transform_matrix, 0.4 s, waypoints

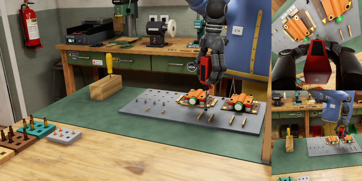R 603 103 150, 15 -3 -99, 21 98 1, 36, tips 0 -29 177, 15 30 178, -15 30 178. Camera 1516 794 515, -59 -74 -34, -77 64 -6
matrix: -0.966 0.213 0.148 0.603 0.212 0.977 -0.025 0.103 -0.150 0.007 -0.989 0.150; gripper: 0.036; thumb: 0.000 -0.029 0.177; index: 0.015 0.030 0.178; middle: -0.015 0.030 0.178

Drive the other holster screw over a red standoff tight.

matrix: -0.966 0.213 0.149 0.609 0.212 0.977 -0.024 0.107 -0.151 0.008 -0.989 0.151; gripper: 0.021; thumb: 0.000 -0.007 0.170; index: 0.015 0.014 0.173; middle: -0.015 0.012 0.173
